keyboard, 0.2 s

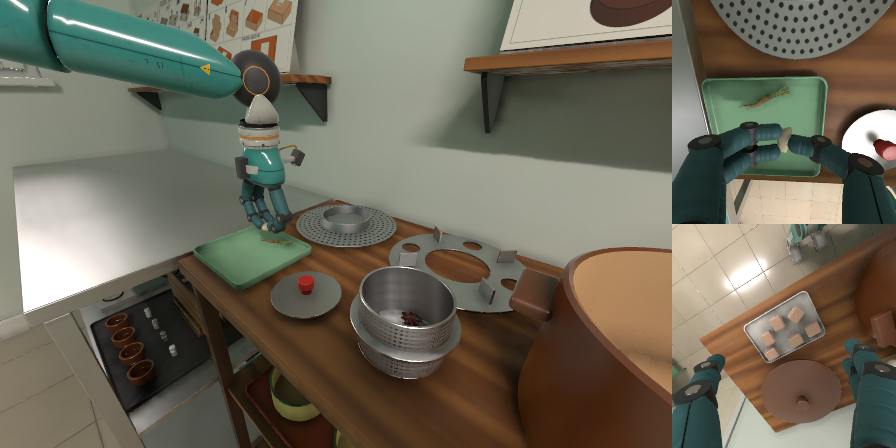R 467 69 -160, 0 100 0, -38 0 92, 126, tips 0 -75 146, 12 74 147, -12 74 147. L -122 210 432, -4 100 6, 70 7 -71, 6, tips 0 12 129, 12 -10 131, -12 -11 131. Base. Head 42 25. Camera 269, 0 42 91, 100 0 0

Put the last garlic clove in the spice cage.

L> d33 r19 s33 k1 e1 x6
